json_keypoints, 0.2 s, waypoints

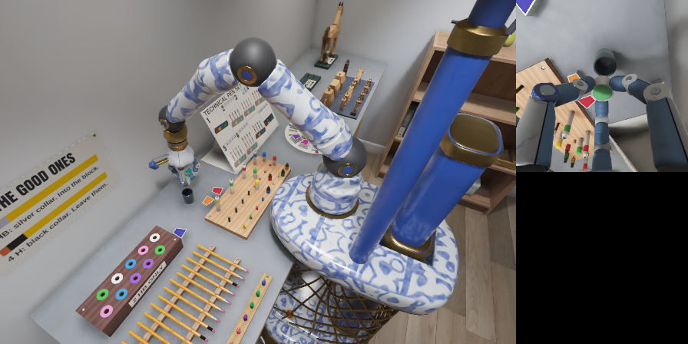R 540 117 119, 1 1 -100, 60 -80 0, 22, tips 0 -18 146, 16 10 146, -18 10 146. Base. Camera 10 593 822, 33 -63 -70, -88 -47 2
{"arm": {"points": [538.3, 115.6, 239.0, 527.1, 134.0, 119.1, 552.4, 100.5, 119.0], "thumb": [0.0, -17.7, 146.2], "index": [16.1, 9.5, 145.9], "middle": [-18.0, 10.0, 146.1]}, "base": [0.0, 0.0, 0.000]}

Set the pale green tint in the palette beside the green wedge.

{"arm": {"points": [514.7, 52.2, 241.8, 507.4, 64.2, 121.9, 523.4, 41.9, 121.8], "thumb": [0.0, -12.6, 144.2], "index": [9.6, 5.7, 142.7], "middle": [-11.1, 6.1, 143.2]}, "base": [0.0, 0.2, 0.000]}
